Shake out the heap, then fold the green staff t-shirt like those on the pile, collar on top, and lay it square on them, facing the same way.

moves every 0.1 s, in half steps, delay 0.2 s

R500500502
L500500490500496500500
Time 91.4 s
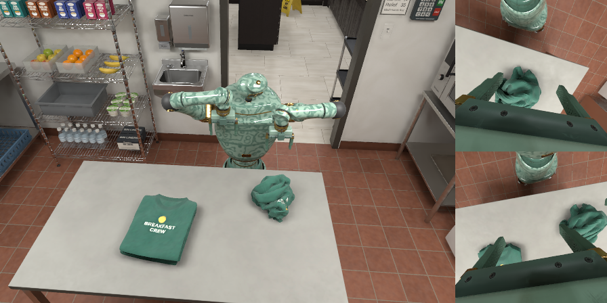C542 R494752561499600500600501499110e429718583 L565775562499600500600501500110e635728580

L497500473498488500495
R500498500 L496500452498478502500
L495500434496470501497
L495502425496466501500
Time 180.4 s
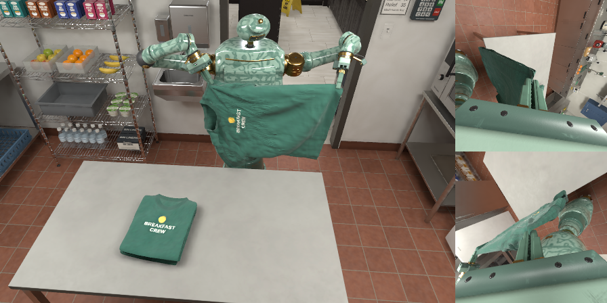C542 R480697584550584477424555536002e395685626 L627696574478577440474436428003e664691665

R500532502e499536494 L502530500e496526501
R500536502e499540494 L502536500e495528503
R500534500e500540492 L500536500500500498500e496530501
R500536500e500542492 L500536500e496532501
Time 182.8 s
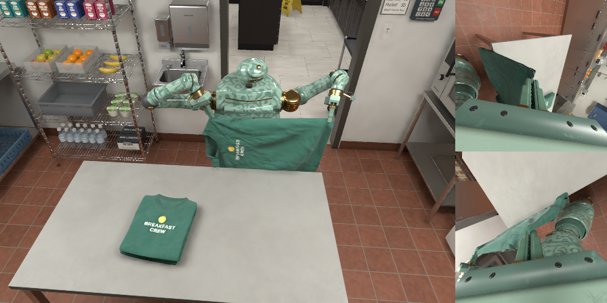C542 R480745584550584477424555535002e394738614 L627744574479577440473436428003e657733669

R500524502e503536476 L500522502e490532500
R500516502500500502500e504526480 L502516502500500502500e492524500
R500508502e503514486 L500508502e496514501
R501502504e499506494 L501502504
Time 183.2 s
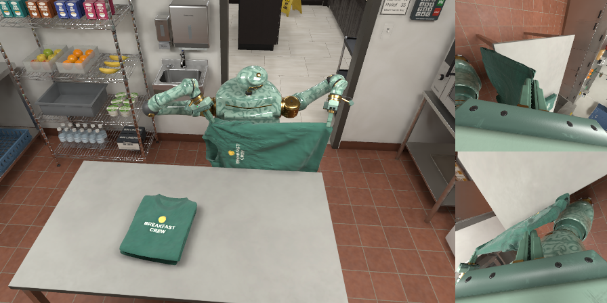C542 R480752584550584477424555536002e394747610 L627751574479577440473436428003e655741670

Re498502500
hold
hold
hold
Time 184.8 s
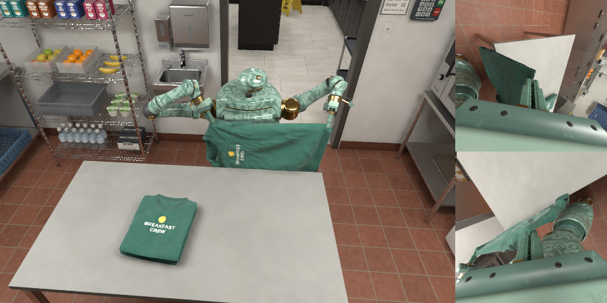C542 R481753585549584477424554535002e395748608 L628752575478577440474436428003e655743670

hold
R498504489498502498500 L498504489
R497508475 L497510475498498500500
R496516458499502496500 L496516458498496500500
R497520446497502495500 L497520446498494502500
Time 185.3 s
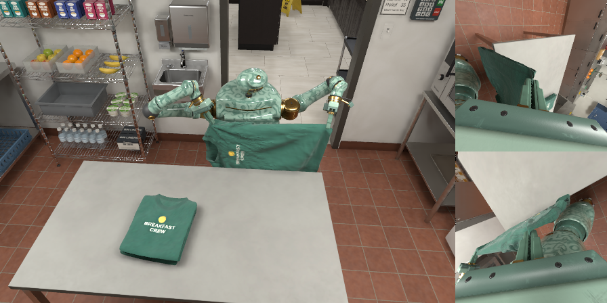C542 R480753583550583476425555536002e395749608 L627752573478577440474436428003e655743670

R496520442495504495500 L498524442496494501500
R494520442495504495500 L498524442496494499500
R494520442495502495500 L496522442496492499500
R494522440497502493500 L496522442496492501500
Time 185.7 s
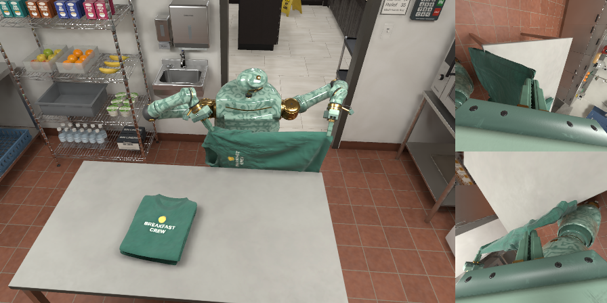C542 R480758572553581474427559536002e394752609 L627757562480575438477434428003e659742661

R496522440497504493500 L496522442496494501500
R496520442495504495500 L498522442496494501500
R496520442495504495500 L498522442496494501500
R496520442495504493500 L496522442496494501500
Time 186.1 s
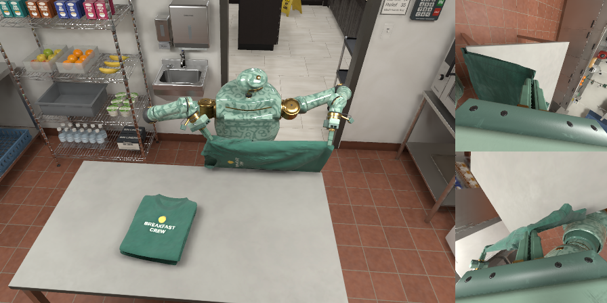C542 R479763559556578472431563536002e394755608 L626762549483574435481433428003e663743649

R496520442 L496520442496494499500
R496520442497504495500 L496520442496494499500
R496522442497504495500 L496522442496494499500
R493522443497504495500 L496522442
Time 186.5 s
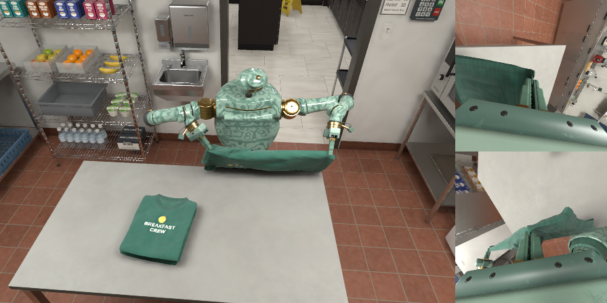C542 R478768545559575469435567536002e395759604 L625768535485572433484431429003e667753631

R494520442496504497500 L496520442496496499500
R496520442496504497500 L496520442496496501500e486550438
R495520444497504495500 L495522444496496499500
R493520443497506495500 L495520444496496499500
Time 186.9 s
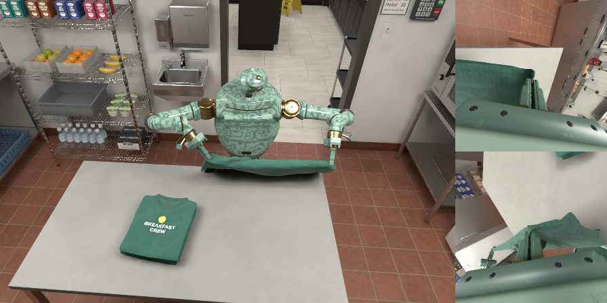C542 R477773533560572466437569536002e397762599 L624773522487571431487430430003e665768615

R494522442496506497500 L496520442496496499500
R496522442496504497500 L498520442496496499500
R496520442497504495500 L498522442498496500500
R496520442497506495500 L498520442498496502500
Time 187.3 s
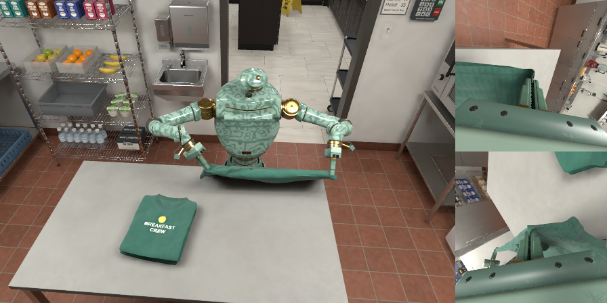C542 R477777520561570463440571537002e400765594 L623778510489570429488429431003e660775603

R494520442496506497500e515506477 L495520444496496501500
R493520443496504497500 L495520444496494499500
R495520444497504495500 L498520442496494499500
R496522442497506495500 L498520442
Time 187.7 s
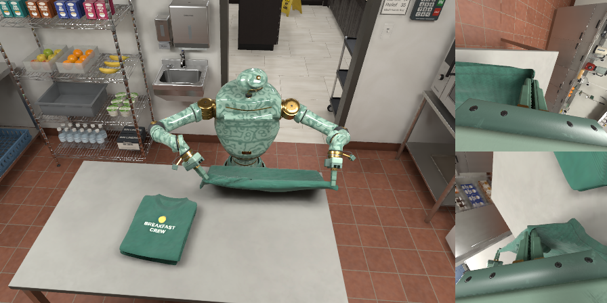C542 R476782508562568460443574537002e404767588 L623783497491569428491428432003e654781594

R496522442496506497500 L495520444496496501500
R495520444496504497500 L495520446
R495516456496504497500 L497514454496496499500
R496510469 L499510467
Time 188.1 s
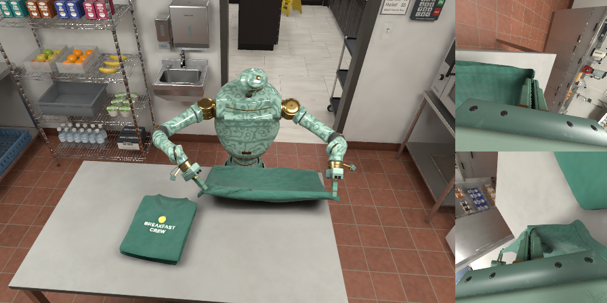C542 R475787495562565457446576537002e409769582 L622787485492568427493426433003e647784585

R497502483 L499504485
hold
R500498502
hold
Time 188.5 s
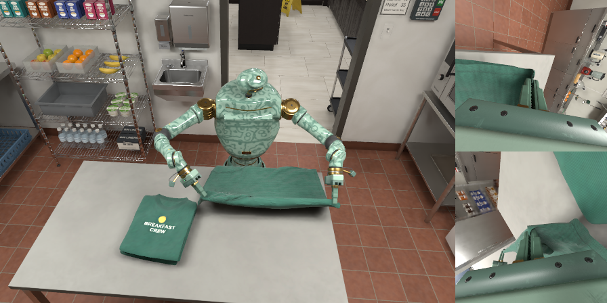C542 R474789490562565456447576537002e411770579 L622789480494567426493426433003e644785582

hold
hold
hold
hold
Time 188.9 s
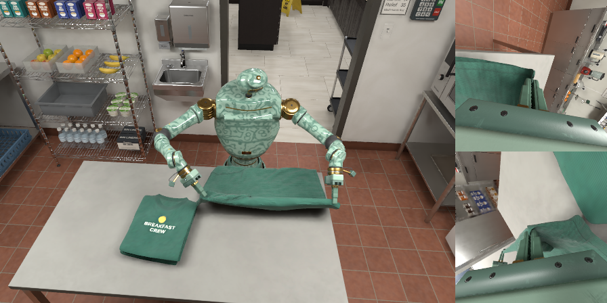C542 R475789490562565456447576537002e411770579 L622789480494567426493426433003e644785583

hold
hold
hold
hold
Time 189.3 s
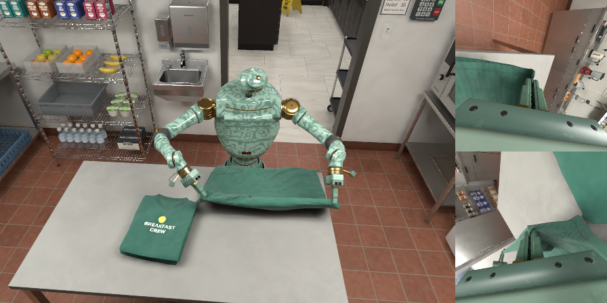C542 R475789490562565456447576537002e411770579 L622789480494567426493426433003e644785583

hold
hold
hold
hold
